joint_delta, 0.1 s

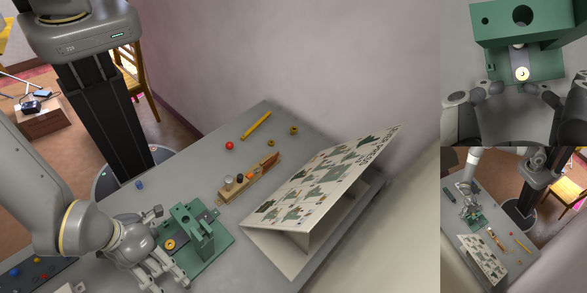R joints 34 69 19 89 -4 35 -31, 608 -88 33, 4 37 -93, 99 -13 0, 34, tips 0 -29 158, 30 122 159, 0 29 160, -30 124 157. Torso joints 913. Camera 860 -81 667, -51 39 -76, 61 79 0

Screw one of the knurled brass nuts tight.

R479523495427489551498497t500500500i500503497m500498499
